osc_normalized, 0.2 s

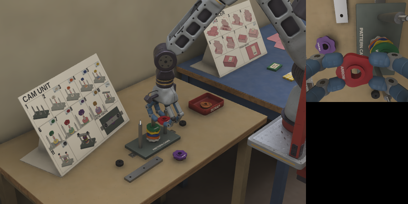R 634 376 898, -1 0 -100, 100 1 -1, 31, tips 19 -24 130, 18 23 130, -18 23 130, -18 -24 130. Base. Camera -291 1374 1746, 61 -62 -49, -71 -70 1

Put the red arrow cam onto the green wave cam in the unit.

[0.193, -0.005, 0.059, 0.001, 0.001, -0.006, 0.74, 0.000, 0.000, 0.000, 0.000, 0.000, 0.000, 0.000, 0.000, 0.000, 0.000, 0.000, 0.000, 0.000, 0.000, 0.000]
